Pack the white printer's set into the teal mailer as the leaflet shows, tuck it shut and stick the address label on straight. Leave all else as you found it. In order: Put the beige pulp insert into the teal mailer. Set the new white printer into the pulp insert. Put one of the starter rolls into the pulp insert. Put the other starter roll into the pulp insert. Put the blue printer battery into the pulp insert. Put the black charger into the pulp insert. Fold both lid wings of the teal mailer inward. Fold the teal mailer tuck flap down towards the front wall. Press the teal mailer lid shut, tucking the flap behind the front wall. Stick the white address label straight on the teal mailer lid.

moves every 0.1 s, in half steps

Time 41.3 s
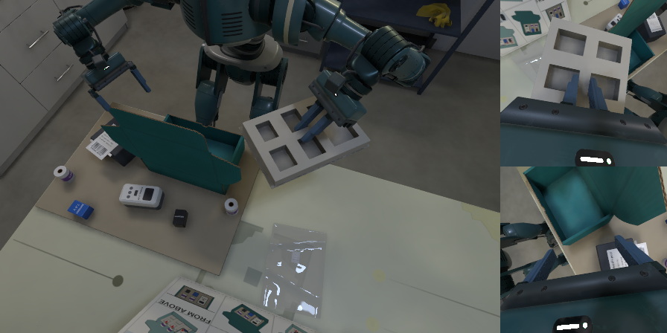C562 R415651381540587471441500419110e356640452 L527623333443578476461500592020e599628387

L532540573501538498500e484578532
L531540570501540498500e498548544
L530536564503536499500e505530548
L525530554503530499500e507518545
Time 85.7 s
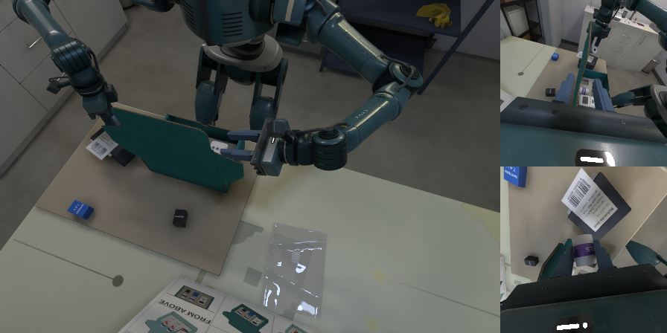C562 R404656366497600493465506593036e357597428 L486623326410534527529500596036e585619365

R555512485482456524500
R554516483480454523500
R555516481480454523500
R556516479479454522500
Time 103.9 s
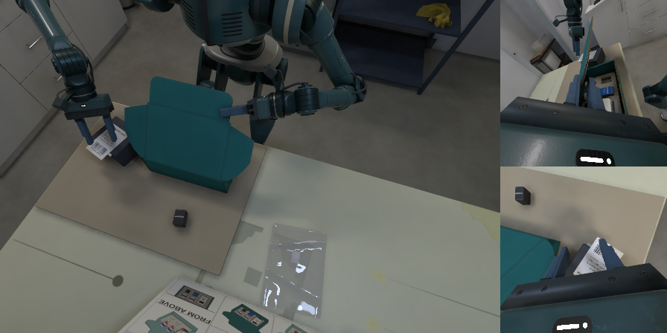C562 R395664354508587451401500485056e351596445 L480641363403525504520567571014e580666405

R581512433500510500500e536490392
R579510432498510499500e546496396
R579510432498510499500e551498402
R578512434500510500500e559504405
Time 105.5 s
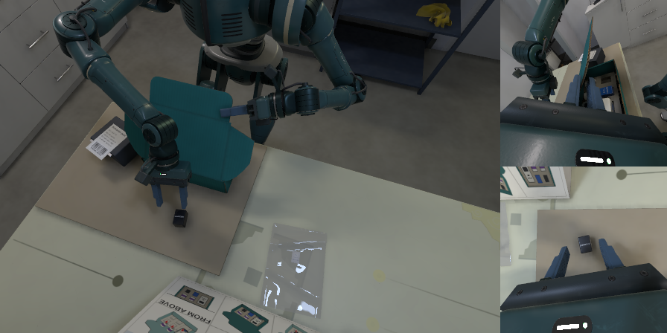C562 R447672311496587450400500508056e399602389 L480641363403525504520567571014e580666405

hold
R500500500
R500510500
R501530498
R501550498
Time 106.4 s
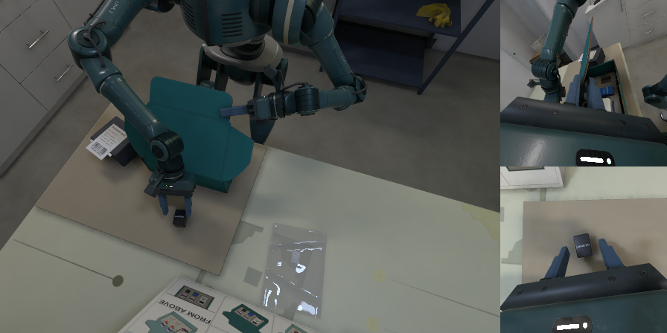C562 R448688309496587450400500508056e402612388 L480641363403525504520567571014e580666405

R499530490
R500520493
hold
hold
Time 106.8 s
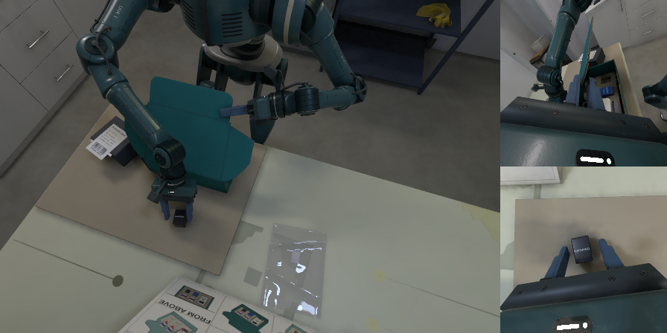C562 R448692307496587450400500508056e404615388 L480641363403525504520567571014e580666405

R500500500500500500464
R500500500
hold
hold
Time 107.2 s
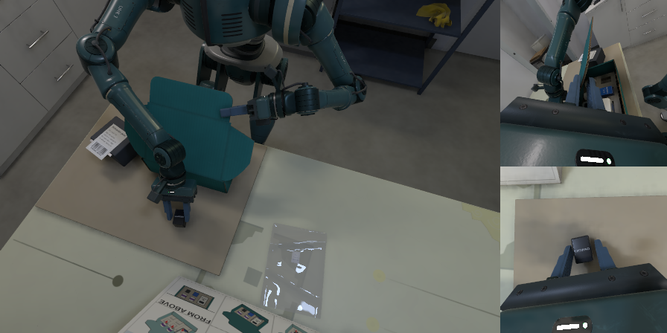C562 R448692307496587450400500508041e404615388 L480641363403525504520567571014e580666405

hold
hold
hold
hold
R500478500
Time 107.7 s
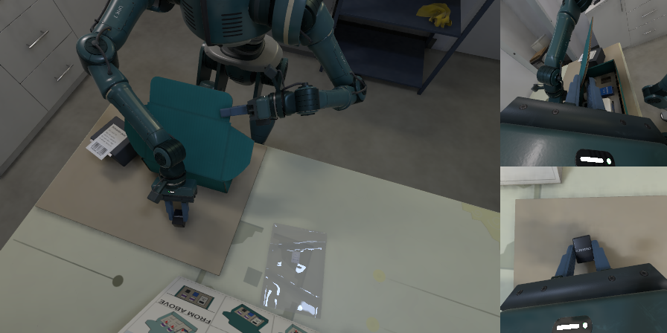C562 R448692308496587450400500508031e404615388 L480641363403525504520567571014e580666405

R500454500
R492436505
R484432514e469450508
R466444530e450452518
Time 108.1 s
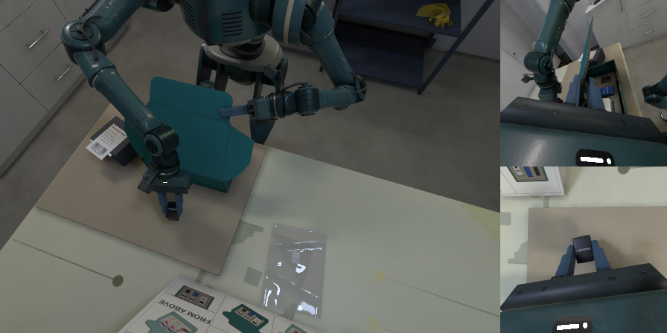C562 R446680309496587450400500508031e400607389 L480641363403525504520567571014e580666405

R447462545e434458529
R432478558
R426480564501502498500
R423484567
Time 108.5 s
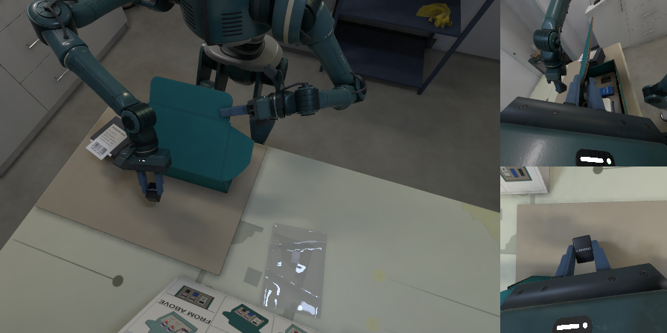C562 R430673322496587450400500509031e383600397 L481641363403525504520567571014e580666405

R423484567500502500500
R423484567e432474565
R421486568502502501500
R421486568
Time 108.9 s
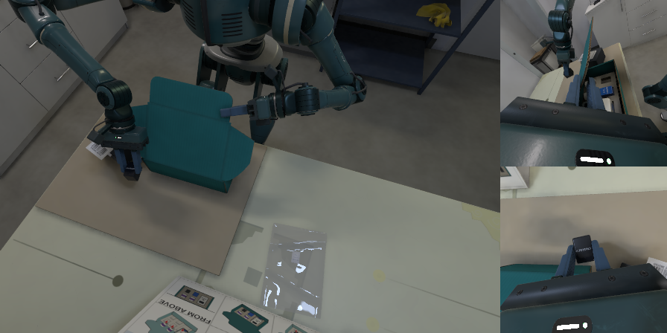C562 R416670335495586450400500510031e368595412 L481641363403525504520567571014e580666405

R421486568500502500500
R422484566500502500500
R423484567e455490592
R422484569502502501500
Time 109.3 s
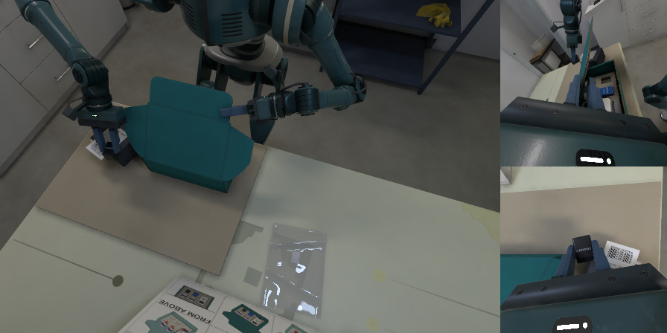C562 R397666352495587450401500511031e356594432 L481641363403525504520567571014e580666405

R422484569
R421486568500502500500
R424486566 L499496497503500499500
R435488556 L493484481515502495500
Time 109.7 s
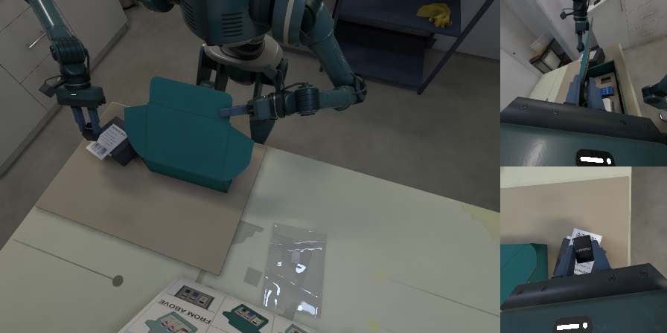C562 R380663366494586450401500512031e349597456 L480640362403526505521565573014e580666404

R455490540502502501500e495508566 L488470459530502491500
R497496515502504501500 L481460433545500486500
R540498493500504500500 L477458418553500484500
R575500484500506500500 L476462408556500484500
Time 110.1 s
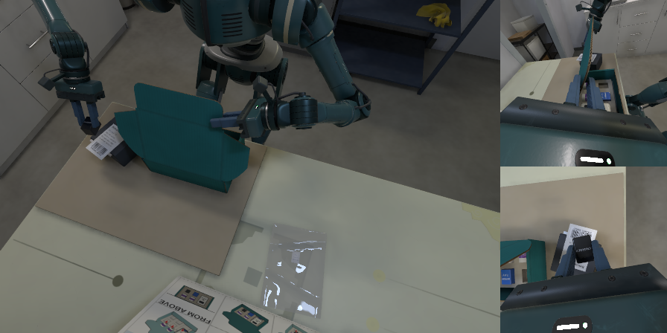C562 R383662368493587450401500515031e349597461 L476632347407532516527534590014e575659381

R592500486500506500500 L474470407556500484500
R601500494500506500500e516476413 L477480418547498485500
R602502504501506498500e524474411 L481490438536498488500
R602502511501506498500 L489496465519498493500
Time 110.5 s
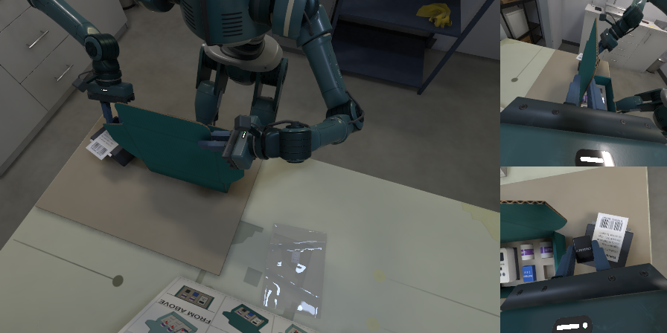C562 R404662368490587451402500520031e352592442 L471628332410534526528501596014e564650364

R603502514500506500500 L496498488506500499500
R603500514498508499500
R602502516499508497500e561492399
R598504513501506498500e571490401
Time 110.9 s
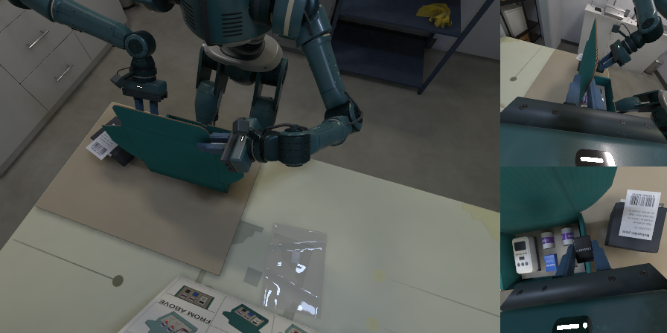C562 R426662371487586451403500525031e362590421 L471628331410534527529500596014e563650363

R592508512502506501500
R572524511505506503500
R548540507510504506500
R524558504513500509500
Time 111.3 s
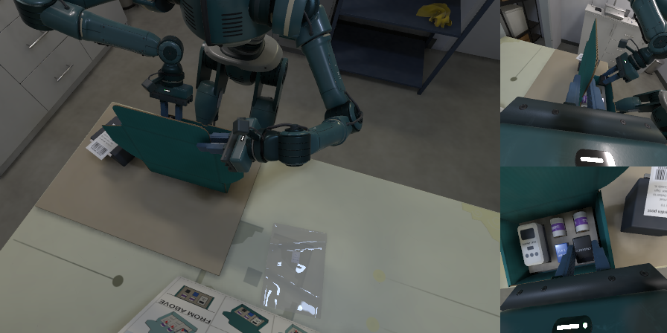C562 R440669373482588456404495528031e377592403 L471628331410534527528500596014e563650363

R507568500515500510500
R501560498513500509500e531526475
R501546498511500509500e527520480
R500524500e514512490
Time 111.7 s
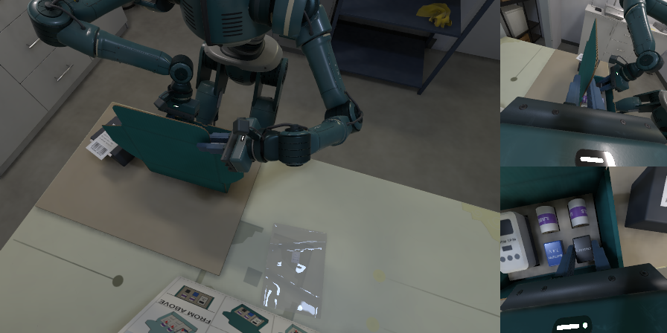C562 R440681373476590464405485527031e384599397 L471628331410534527528500596014e563650363

R500508500
hold
hold
R498504499
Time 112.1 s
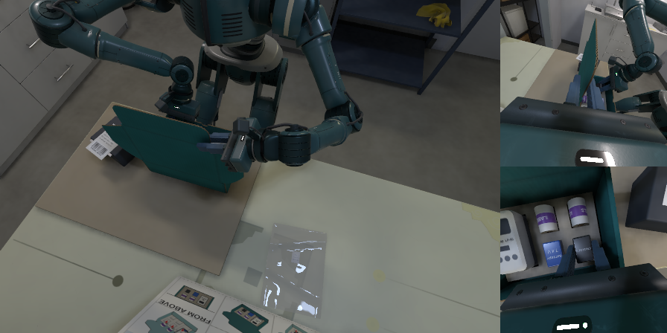C562 R440681373476590464405486527031e385599397 L471628331410534527528500596014e563650363

R497510501502500501500
R496512500
R496510500
R497508501
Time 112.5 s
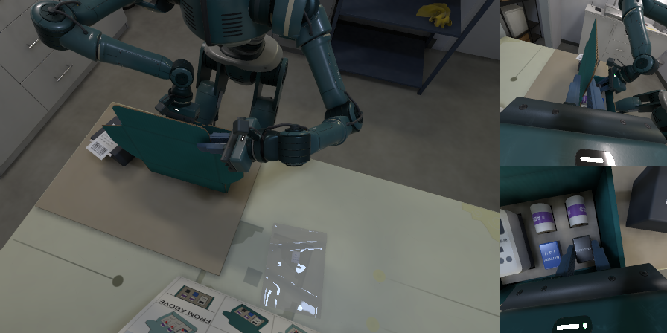C562 R439683373476590465405485527031e384601397 L471628331410534527528500596014e563650363

R500506500
R502506497
R503506495
R502508497498500496500
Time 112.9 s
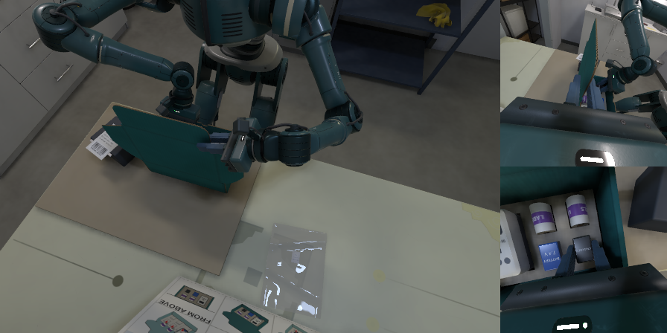C562 R440685372476590465405485527031e385602396 L471628331410534527528500596014e563650363

R500508500494500494500
R496514502488500492500
R495518504483500489500
R493518503484500487500
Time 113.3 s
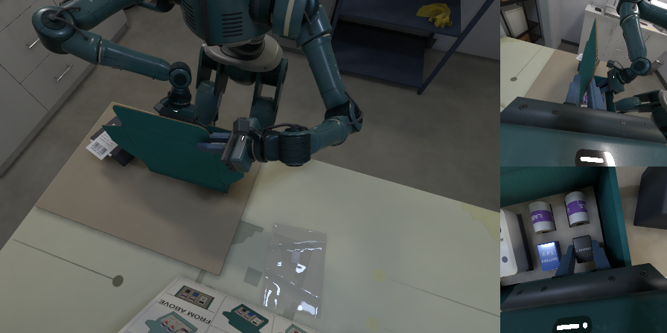C562 R439687373481589458404493528031e382605398 L471628331410534527528500596014e563650363

R495514504489500491510
R496508502495500497500
hold
hold
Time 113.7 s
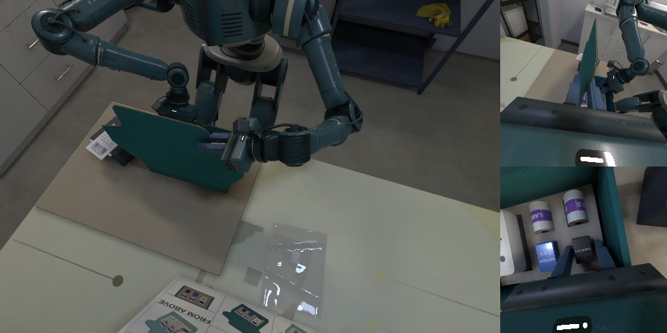C562 R439689373486587453404499528041e379607400 L471628331410534527528500596014e563650363

hold
hold
R500476500 L504502512493500503510
R500450500e494462506 L511502524486500503500
R500426500e491444511 L530496524483500504500
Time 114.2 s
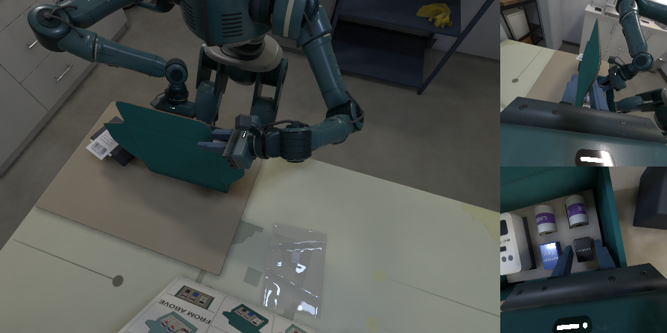C562 R439684373485587453404499528041e378604401 L472629334409534525528505596024e565651365

R498414499500496500485e485434519 L545488515485500505500
R489408495500488500500e472430537 L554484494489500498500
R477412492501478503500e457432556 L552486474493500488500
R460414488501468506500e442438579 L528496456492500478500
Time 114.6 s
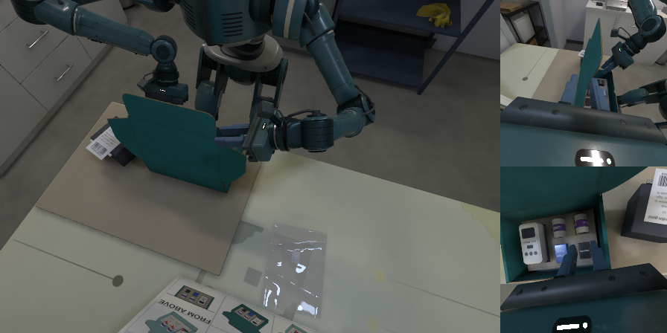C562 R436665372489587452402498520026e372589409 L483626333410538521528513595024e572648367

R449416486501458506500e435450601 L500512448491498470503
R443418485501454506500e436464611 L488516445488498466500
R443422485501452506500e447480608 L486518444488498464500
R442428479501452506500 L489516443488498464500
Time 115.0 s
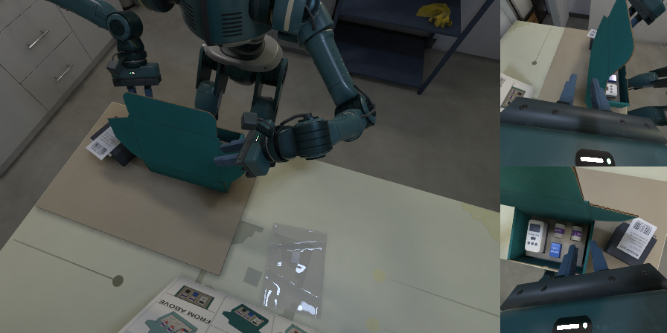C562 R425647370501588452401494487026e359581431 L482629321422560517531513594027e565638358

R439438473502452508500 L489516443487498465500
R437450464502450508500 L490516441487498465500
R437464454502450508500 L490516441488498464500
R435478446502452508500 L490514441488498464500
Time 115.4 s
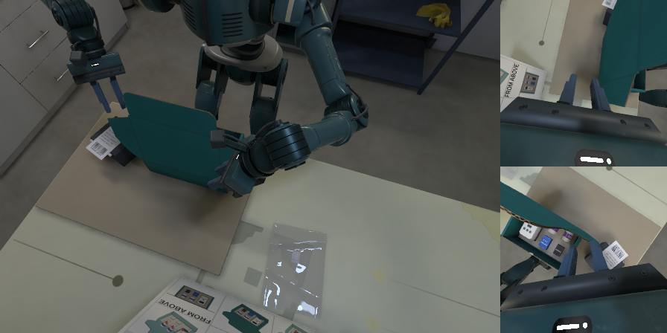C562 R411636362514589456413490452026e354583443 L480632308441580510534513593027e555628349

R432490439502452508500 L491512444488498466500
R431496434502452508500 L493510452490498472500
R430500431502452508500 L495508463491500477500
R430502431500450507500e517510444 L499506480494500487500
